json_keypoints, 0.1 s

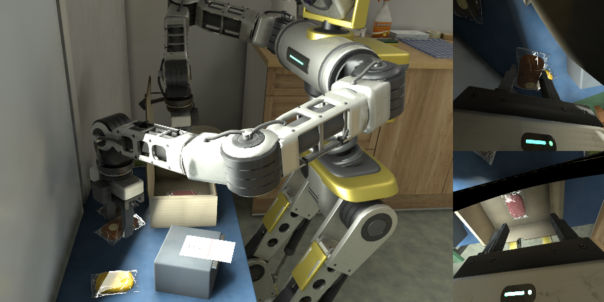R 351 -103 123, -7 1 -100, -13 -99 -1, 85. L 523 123 84, 2 1 -100, -57 82 0, 45. Base. Camera 515 858 625, -25 -86 -45, -97 26 4
{"right": {"points": [359.1, -105.2, 242.7, 357.8, -51.3, 123.2, 344.1, -155.7, 122.7]}, "left": {"points": [520.6, 122.1, 203.9, 504.6, 150.3, 83.9, 541.7, 96.6, 84.0]}, "base": [0.0, 0.0, 0.000]}

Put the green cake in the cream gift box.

{"right": {"points": [353.1, -165.7, 252.4, 350.7, -110.9, 133.4, 339.9, -215.6, 132.0]}, "left": {"points": [505.7, 141.7, 221.4, 479.7, 162.1, 101.6, 534.6, 127.3, 101.4]}, "base": [-0.1, 0.0, 0.000]}
